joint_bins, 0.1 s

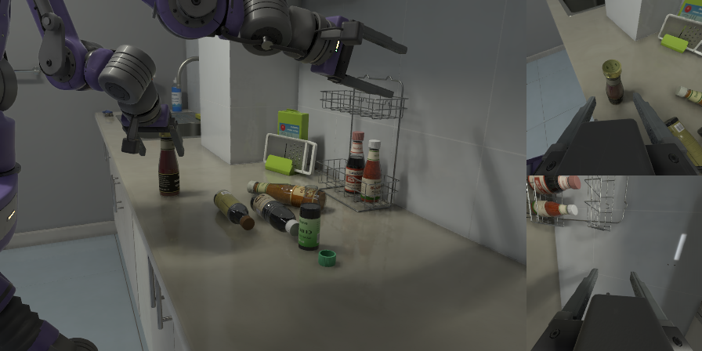R joints -9 19 118 46 11 -139, 670 -33 286, 92 29 -27, 26 8 96, 60. L joints -28 12 148 -49 98 108, 280 191 114, 12 73 -67, 99 -16 0, 70. Torso joints 272. Camera 364 -688 303, 14 95 -27, 99 -15 1

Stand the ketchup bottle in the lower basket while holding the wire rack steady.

128 128 128 128 128 128 191 133 133 135 128 124 125 222 128
